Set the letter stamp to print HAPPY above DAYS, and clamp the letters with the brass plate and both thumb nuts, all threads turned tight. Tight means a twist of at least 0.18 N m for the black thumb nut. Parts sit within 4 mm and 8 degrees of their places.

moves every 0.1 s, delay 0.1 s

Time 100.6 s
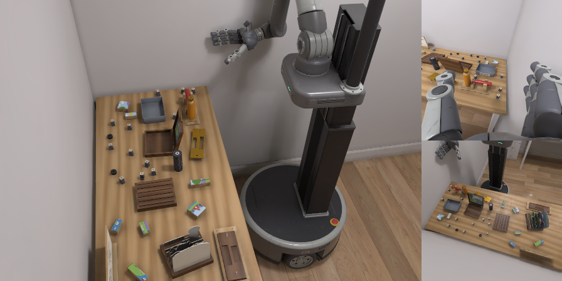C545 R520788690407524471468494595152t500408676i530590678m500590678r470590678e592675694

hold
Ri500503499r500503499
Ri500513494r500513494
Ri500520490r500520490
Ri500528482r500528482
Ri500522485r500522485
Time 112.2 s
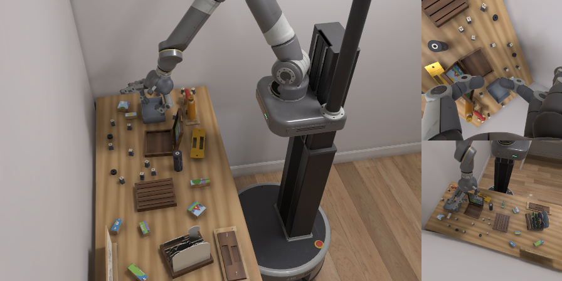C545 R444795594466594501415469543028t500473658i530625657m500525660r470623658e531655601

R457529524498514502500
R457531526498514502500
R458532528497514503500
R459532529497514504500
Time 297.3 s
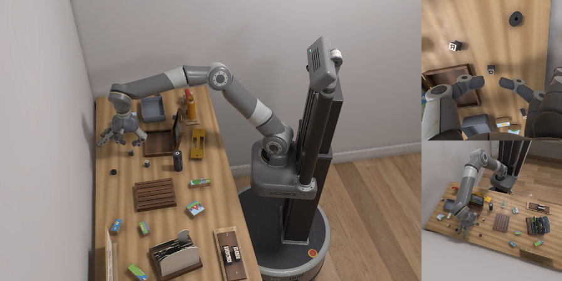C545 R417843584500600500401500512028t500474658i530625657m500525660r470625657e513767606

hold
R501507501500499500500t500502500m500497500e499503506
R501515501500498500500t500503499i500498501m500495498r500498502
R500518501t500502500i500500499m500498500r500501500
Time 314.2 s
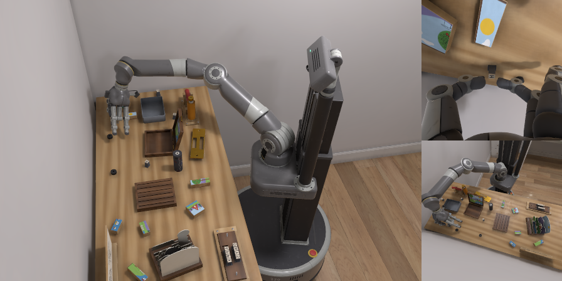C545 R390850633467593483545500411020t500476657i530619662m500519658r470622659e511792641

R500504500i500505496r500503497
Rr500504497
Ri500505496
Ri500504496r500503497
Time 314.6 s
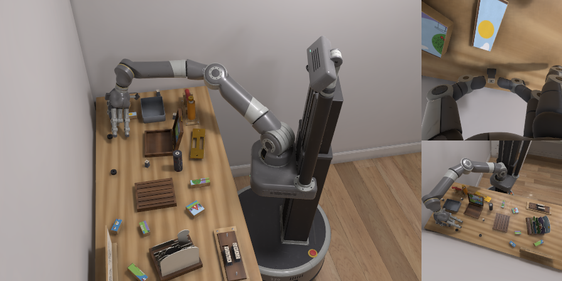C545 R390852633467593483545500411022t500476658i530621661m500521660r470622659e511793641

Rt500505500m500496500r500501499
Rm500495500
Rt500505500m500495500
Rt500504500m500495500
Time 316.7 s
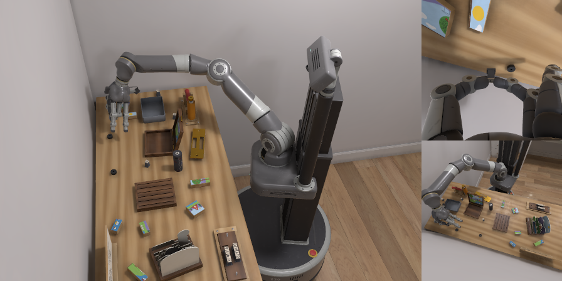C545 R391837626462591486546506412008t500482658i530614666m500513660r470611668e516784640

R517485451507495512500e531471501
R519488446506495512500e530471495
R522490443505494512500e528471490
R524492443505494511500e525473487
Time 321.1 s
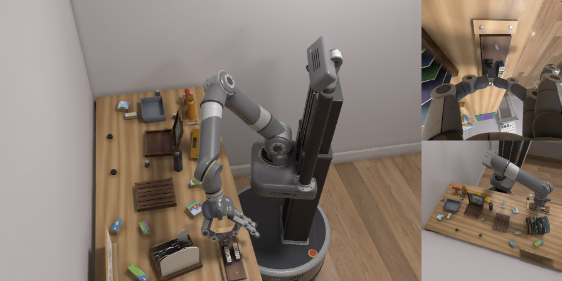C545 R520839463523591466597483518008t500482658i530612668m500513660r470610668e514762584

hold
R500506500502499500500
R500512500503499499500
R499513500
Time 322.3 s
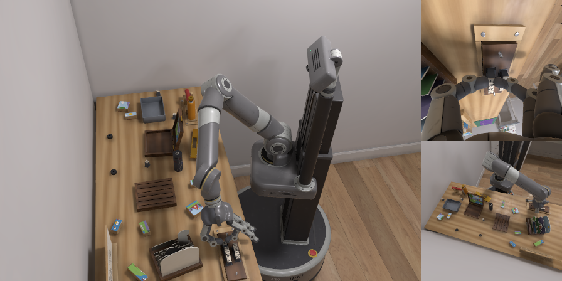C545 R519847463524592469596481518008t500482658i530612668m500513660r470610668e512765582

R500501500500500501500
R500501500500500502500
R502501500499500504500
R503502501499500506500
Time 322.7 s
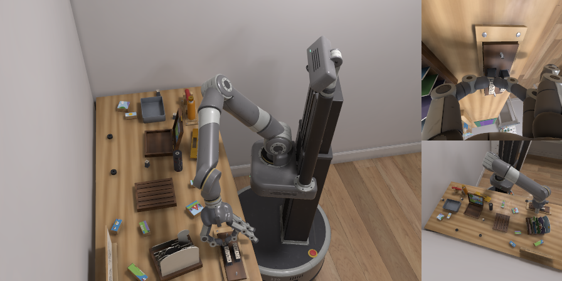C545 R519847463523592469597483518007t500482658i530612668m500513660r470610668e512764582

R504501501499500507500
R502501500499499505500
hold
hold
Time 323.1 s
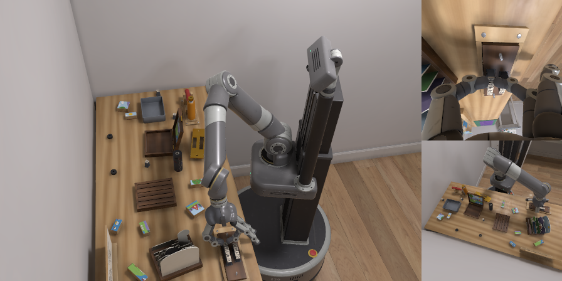C545 R520848463515593467598491519007t500482658i530612668m500513661r470610668e516761582

hold
Ri500504497
Rt500501500i500501499m500499500
Rt500499500i500501500m500501500
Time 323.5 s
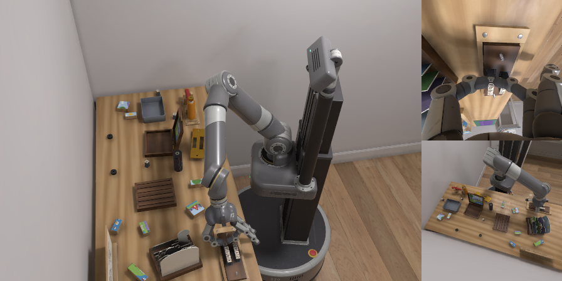C545 R520848464515593467598492520007t500482658i530612668m500513661r470610668e516761582

Rt500497500m500502500
Rt500496500m500504500
Rt500490500i500506495m500511500r500506496
Rt500493500i500509493r500510493
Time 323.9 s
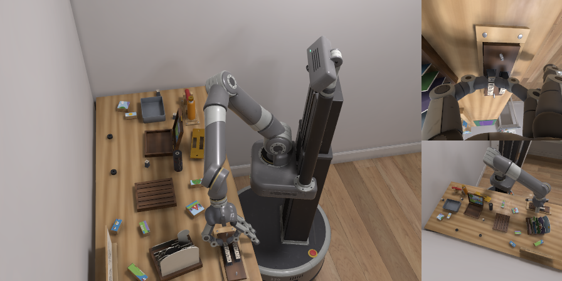C545 R520848464515593467598491520013t500480658i530612667m500516661r470610668e516761582

Ri500510492r500511492
Ri500508494r500509493
Ri500505496
Rm500500499r500503497
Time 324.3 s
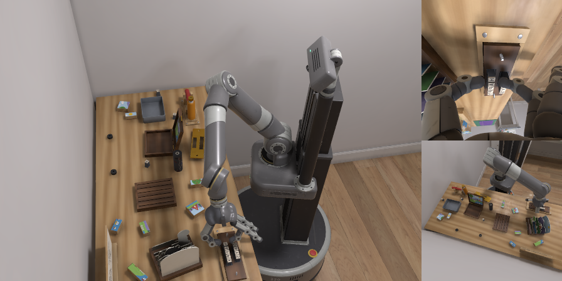C545 R520848464515593467598491520027t500474658i530623659m500524661r470622659e516761582

Ri500501499r500502498
R501499500
R501494500
R500488501i500502498
R499486500502501502500i500502498
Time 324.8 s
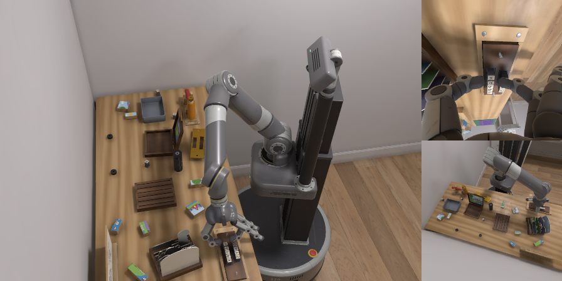C545 R520846464515593467598492520028t500473658i530623659m500524660r470624657e517761582

R500485499506501503500
R501479498510500504500
R501472498513500505500i500503497
R501469498514500506500
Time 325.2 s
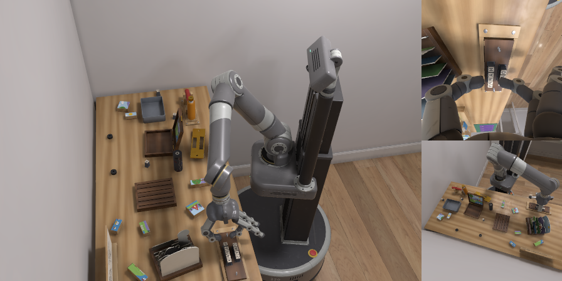C545 R520838464510597478598494518028t500473658i530623659m500524660r470624657e522757578

R501470498514500507500
R501475499512500505500
R502481499509500504500
R500489500506500503500
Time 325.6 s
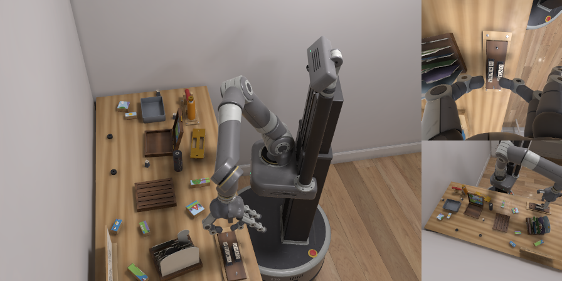C545 R520826463502600496598499518028t500473658i530623659m500524660r470624657e529754566

R500495500
R500498500
hold
R500500500
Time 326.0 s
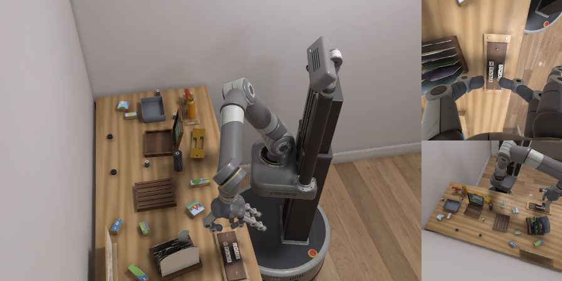C545 R520823463500600499598500518028t500473658i530623659m500524660r470624657e531754562

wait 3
Rt500498503i500502499m500503503r500499502
Rt500484514i500494505m500517513r500491508
Rt500463520i500485511m500541520r500478515
Rt500448517i500475516m500551516r500472518
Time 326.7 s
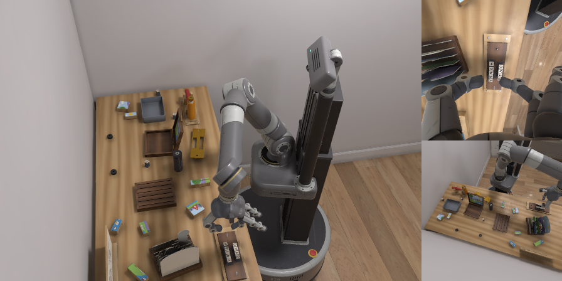C545 R520823463500600499598500518035t500470662i530622659m500528664r470623658e531754562

Rt500452507i500476514m500545506
Rt500467498i500481509r500485507
Rt500481496m500514498
Ri500495502m500508498
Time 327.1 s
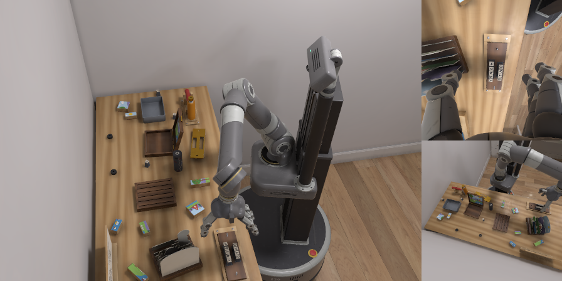C545 R520823463500600499598500518143t500416679i530596676m500583680r470596676e531754562

hold
B496500500
B484500500
B468500500
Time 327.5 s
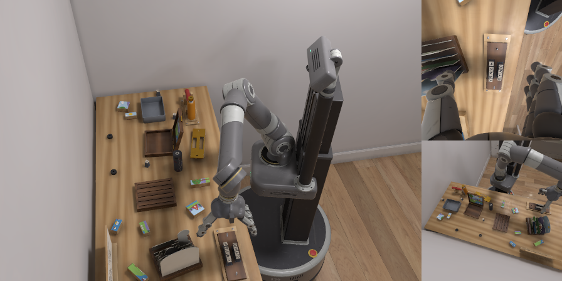C545 R520824463500600499598500518152t500407676i530591678m500590678r470591678e532754562

R503499500501500501500 B455500500
B451500500
B455500500
B466500500
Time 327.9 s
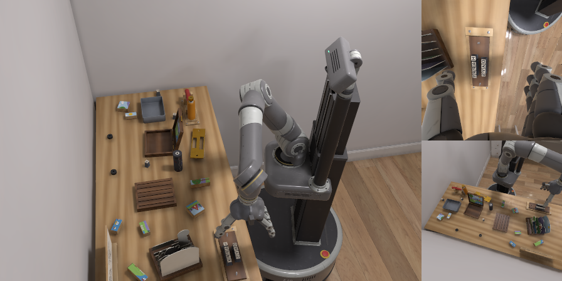C545 R538823461500600500598500518152t500407676i530591678m500590678r470591678e549754560

B482500500
hold
hold
hold
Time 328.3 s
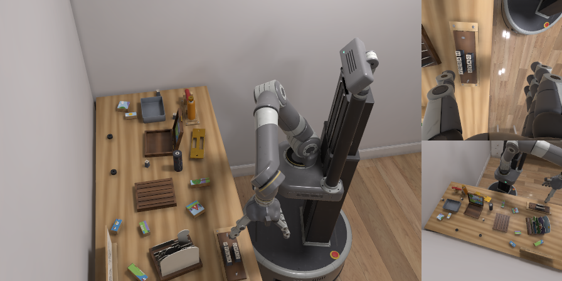C545 R548823461499600500598501518152t500407676i530591678m500590678r470591678e559754559

hold
hold
R499500502t500501500i500499500m500499500r500498500
R495501508498503501500t500510500i500490500m500490500r500490500
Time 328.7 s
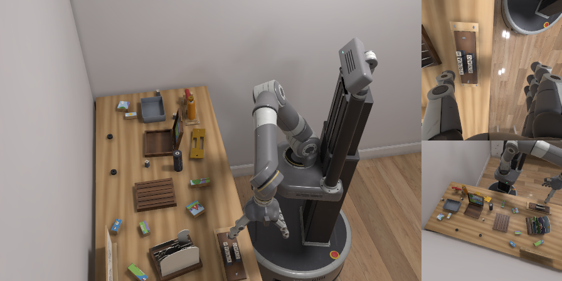C545 R547823461500600500598500518152t500407676i530591678m500590678r470591678e559754559

R490501517496507502500t500512500i500488500m500488500r500487500
R485501526494512502500t500511500i500489500m500489500r500488500e524480532
R482503531493516502500t500508499i500489500m500489500r500488500e535477534
R482503534494519502500t500507499i500489500m500489500r500488500e536480531
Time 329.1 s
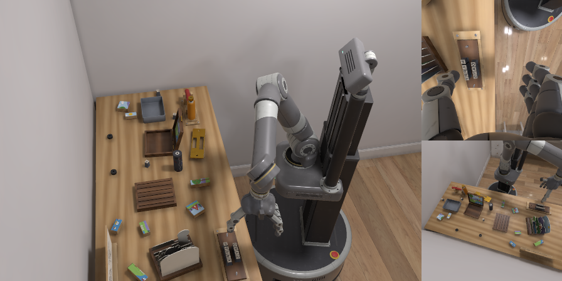C545 R543824468497600495600503507137t500418677i530579678m500578678r470578678e564749568

R481504537496522501500t500507500i500489500m500489500r500488500e541482524
R480504539497524500500t500507500i500489500m500489500r500488500e551483513
R480504542497526500500t500507500i500489500m500489500r500488500
R479504545497528499500t500508500i500489500m500489500r500488500
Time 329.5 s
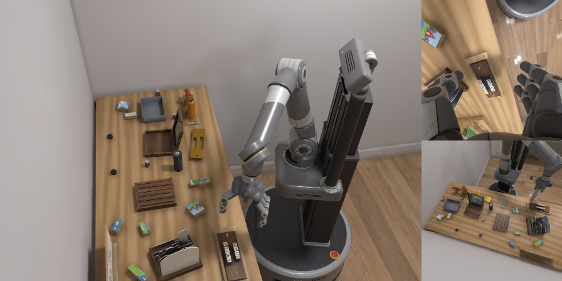C545 R535826484492599489596504474117t500426676i530566678m500566678r470564678e583740578

R479505546498529498500t500509500i500489500m500489500r500488500
R481505545499530497500t500510500i500488500m500488500r500488500
R483505545500529497500t500510500i500488500m500489500r500495500
R484505544500529497500t500510499i500495500m500495500r500495500
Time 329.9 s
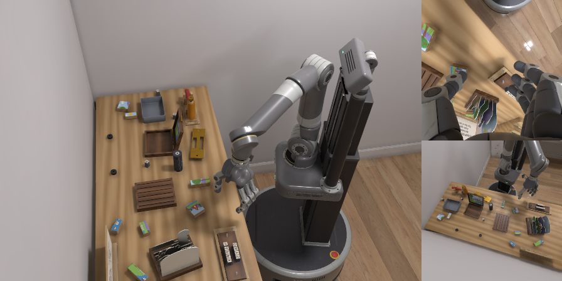C545 R526828504490599489575500434094t500435676i530553678m500552678r470550678e604738575

R485505543500529497500t500511499i500496500m500496500r500497500
R486506542500529497500t500511500i500498500
R487505541500529498500t500510500
R488505541500529498500t500504500i500496500m500496500r500496500e505502494
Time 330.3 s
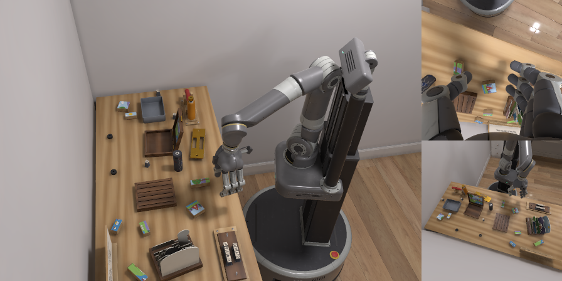C545 R519831523491599492539496408076t500446676i530546678m500546678r470545678e610738573

R489505540500529498500t500501500i500499500m500499500r500499500e502501494
R489506540500529498500t500504500i500497500m500497500r500498500e499500496
R489506539500529498500t500503500i500501500m500501500r500501500e497500498
R490505539499529499500t500502500
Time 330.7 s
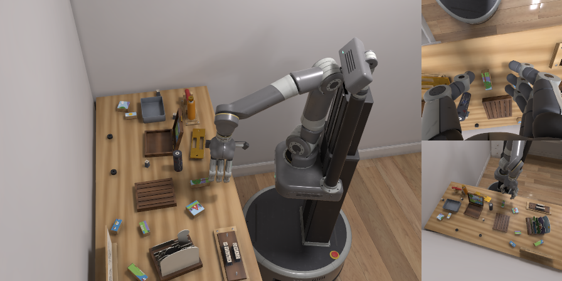C545 R514833541491599496494495400070t500451676i530544678m500544678r470543678e611738571

R491505538499529499500
R491505538499529499500
R490506538499529499500
R490505538499529500500
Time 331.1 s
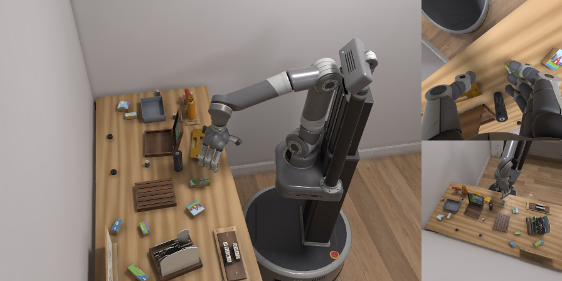C545 R509835558492600497450494413068t500453676i530544678m500544678r470544678e609738571

R491505538499529500500
R492505538499529500500
R491505538499529500500
R491505538499529499500
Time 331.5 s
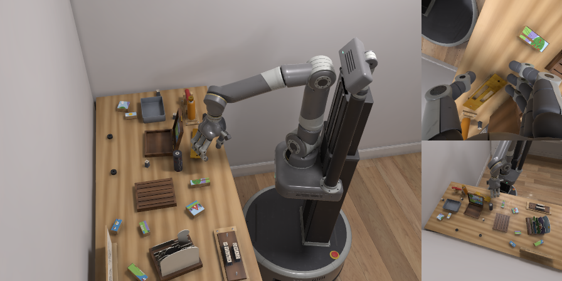C545 R505838575492600499417492444068t500453676i530544678m500544678r470544678e605738574

R492505537499528499500
R493504535499526499500
R494504530499522499500
R495504525499517499500
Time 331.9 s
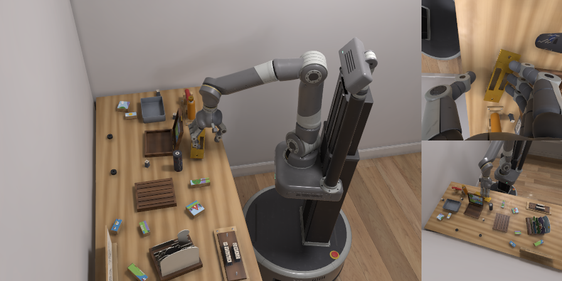C545 R502840592493600500401493484068t500453676i530544678m500544678r470544678e599738582

R496502519500511499500
R498501513501506499500
R499501506
hold
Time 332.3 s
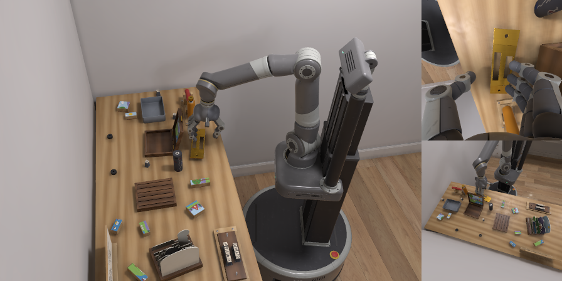C545 R500841601495600500400495504068t500453676i530544678m500544678r470544678e595738587

hold
hold
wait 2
R500500499
hold
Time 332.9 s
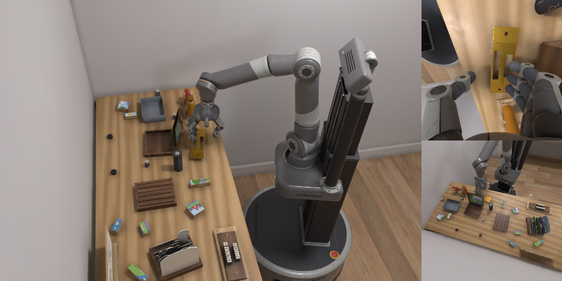C545 R500841601495600501400495504068t500453676i530544678m500544678r470544678e595738588

hold
R495504500
R491508500499500500500
R489511501
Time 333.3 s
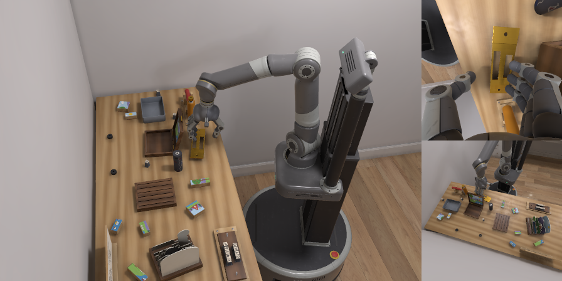C545 R499842601495600501400495504068t500453676i530544678m500544678r470544678e594738589

R490512501e489503518
R491512500500499501500e490504517
R492511501e491503513
R494510500
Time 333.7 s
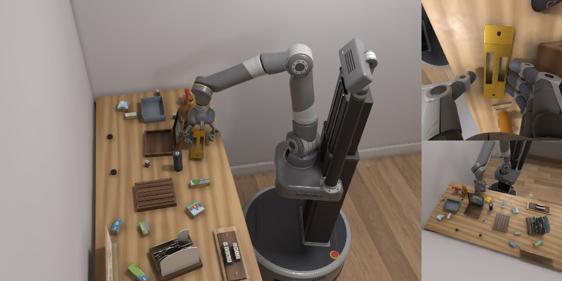C545 R495847601495600500400495503068t500453676i530544678m500544678r470544678e589740596

R496509500
R498508500
R498506500
R499504500
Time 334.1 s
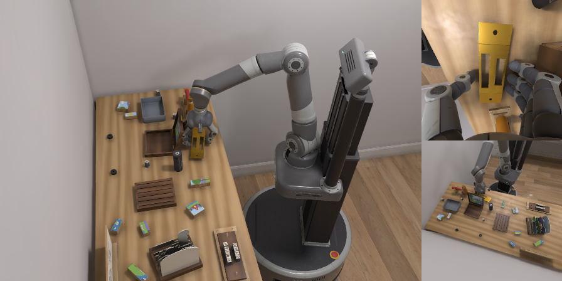C545 R493851601495600500400495503068t500453676i530544678m500544678r470544678e586741600

hold
hold
hold
Rt500505500i500495500m500495500r500495500
hold
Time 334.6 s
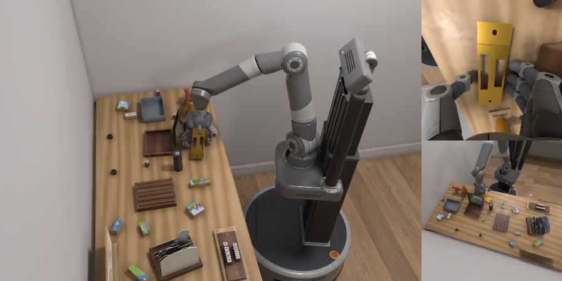C545 R493852601494600500400494503068t500453676i530544678m500544678r470544678e586741600

Rt500505500i500495500m500495500r500495500
Rt500505500i500495500m500495500r500495500
Rt500505500i500495500m500495500r500495500
Rt500505500i500495500m500494500r500495500
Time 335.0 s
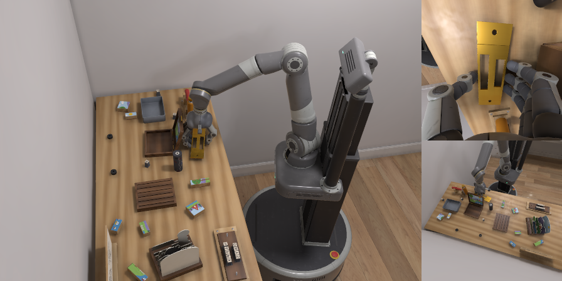C545 R493852601494600500400494503057t500458676i530539678m500539678r470538678e586741600

Rt500502500i500499500m500499500r500499500
Rt500507498i500497499m500497499r500498499
Rt500512498i500495499m500495499r500496499
Rt500513497i500494499r500494499
R500498500i500493499m500493499r500493499
R501496500t500513498
R502494500
R504491500
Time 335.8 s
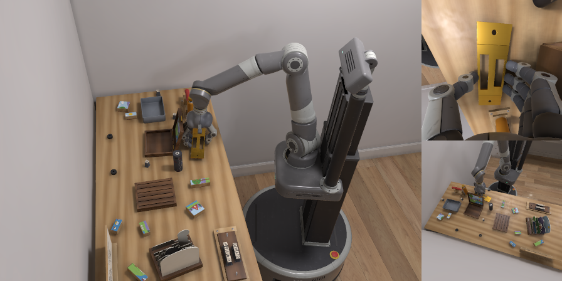C545 R493852601494600500400494503054t500460676i530537678m500537678r470537678e586741600

R507488500
R511484499
R510483500
R505487500
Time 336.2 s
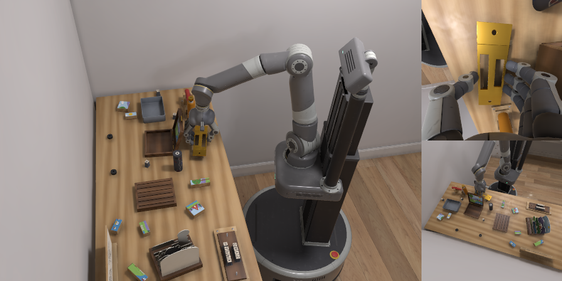C545 R496847601494600500400494503054t500460676i530537678m500537678r470537678e591739595

R501488500
R500486500
R501477499
R500464497500499500500
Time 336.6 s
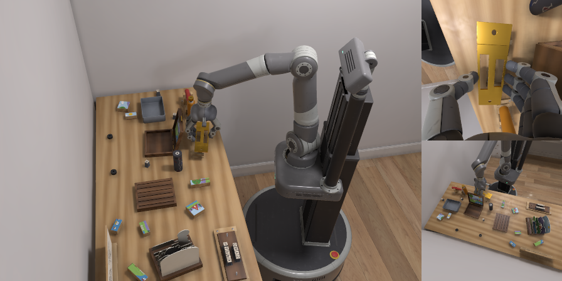C545 R497841601494600500400494503054t500460676i530537678m500537678r470537678e593739591

R501455488500494500500
R503455476501484501500
R504463467501476501500
R504474462502472501500
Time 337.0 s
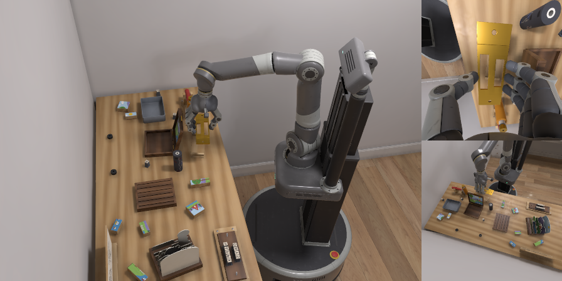C545 R498824595493600500401493491054t500460676i530537678m500537678r470537678e599738582

R504484462502471501500
R504489462502470501500
R504492462501470500500
R504495462501470500500e505501492
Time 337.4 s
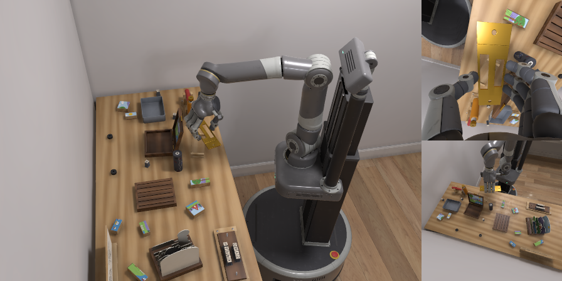C545 R499815578491600500415492448054t500460676i530537678m500537678r470537678e604738575

R504496462501470501500e506501492
R505496461502470502500
R505497461501470502500
R505497460501470502500
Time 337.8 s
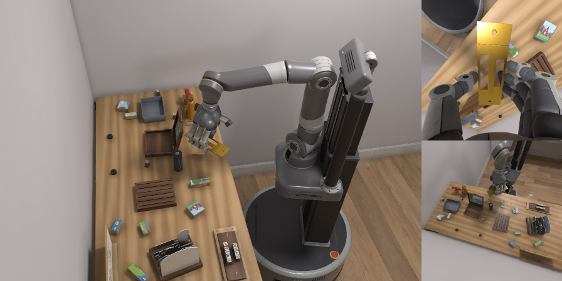C545 R501813561490600498447493415054t500460676i530537678m500537678r470537678e606738572

R504498460501470502500
R504498459501470502500
R505498458501470502500
R506498457501470503500
